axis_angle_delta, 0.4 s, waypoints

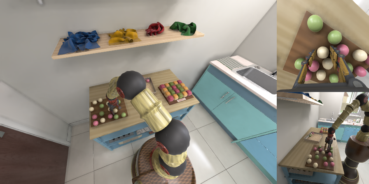R 553 261 896, 9 7 -99, -58 81 0, 56. Base. Camera 51 172 1742, 61 -19 -77, -29 -96 0

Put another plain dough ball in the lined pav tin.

position: 0.0 0.0 0.0; gripper: 4.5
